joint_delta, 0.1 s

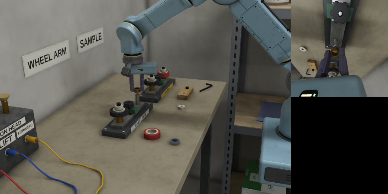R joints -21 37 -18 88 -5 67 50, 616 88 944, 1 0 -100, 94 35 1, 22. Torso joints 468. Camera 190 1119 1337, 33 -87 -36, -94 -34 -3

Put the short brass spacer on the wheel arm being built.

R500503501502503494502479
